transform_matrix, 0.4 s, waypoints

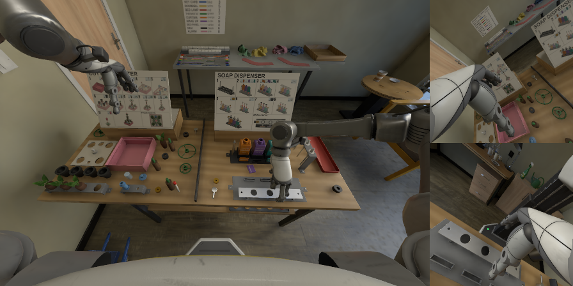R 383 -257 116, 0 0 -100, -100 3 0, 104, tips 9 -10 133, 25 112 135, 7 112 135, -11 44 71. L 538 285 425, 0 0 -100, -100 0 0, 104, tips 9 10 133, 25 -112 135, 6 -113 135, -11 -113 131. Base. Head 0 50. Camera 132 0 687, 64 0 -77, 0 -100 0
right matrix: -0.028 -1.000 -0.001 0.383 -1.000 0.028 -0.004 -0.257 0.004 0.001 -1.000 0.116; gripper: 0.104; thumb: 0.009 -0.010 0.133; index: 0.025 0.112 0.135; middle: 0.007 0.112 0.135; ring: -0.011 0.044 0.071
left matrix: 0.000 -1.000 -0.002 0.538 -1.000 0.000 -0.001 0.285 0.001 0.002 -1.000 0.425; gripper: 0.104; thumb: 0.009 0.010 0.133; index: 0.025 -0.112 0.135; middle: 0.006 -0.113 0.135; ring: -0.011 -0.113 0.131
base: 0.000 0.000 0.000
head: 0.001 0.874

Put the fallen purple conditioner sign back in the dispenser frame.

right matrix: -0.028 -1.000 -0.001 0.383 -1.000 0.028 -0.004 -0.257 0.004 0.001 -1.000 0.093; gripper: 0.081; thumb: 0.011 0.004 0.134; index: 0.025 0.100 0.136; middle: 0.007 0.096 0.135
head: 0.002 0.873
